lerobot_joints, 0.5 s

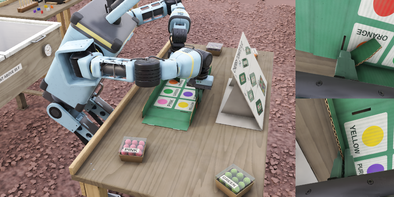R joints 132 26 -104 87 -80 81 -24, 564 -124 837, -2 1 -100, -99 11 2, 2. L joints 139 35 -107 119 -77 79 -106, 414 130 840, -11 2 -99, -11 -99 0, 0. Torso joints 313. Base. Camera 644 -1392 1636, -21 82 -53, 97 22 -4
{"right_j1.pos": 132.5, "right_j2.pos": 26.0, "right_j3.pos": -103.9, "right_j4.pos": 87.1, "right_j5.pos": -79.8, "right_j6.pos": 81.1, "right_j7.pos": -24.2, "right_grip.pos": 2, "left_j1.pos": 138.6, "left_j2.pos": 34.8, "left_j3.pos": -107.5, "left_j4.pos": 118.7, "left_j5.pos": -76.6, "left_j6.pos": 78.5, "left_j7.pos": -106.2, "left_grip.pos": 0, "t1.pos": 312.9, "forward.pos": 0.0, "left.pos": 0.0, "turn_left.pos": 0.0}

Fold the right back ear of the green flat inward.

{"right_j1.pos": 132.1, "right_j2.pos": 25.9, "right_j3.pos": -104.2, "right_j4.pos": 87.2, "right_j5.pos": -80.1, "right_j6.pos": 80.7, "right_j7.pos": -23.8, "right_grip.pos": 0, "left_j1.pos": 142.7, "left_j2.pos": 31.6, "left_j3.pos": -104.7, "left_j4.pos": 121.8, "left_j5.pos": -77.0, "left_j6.pos": 78.2, "left_j7.pos": -99.2, "left_grip.pos": 0, "t1.pos": 312.7, "forward.pos": 0.0, "left.pos": 0.2, "turn_left.pos": 0.0}
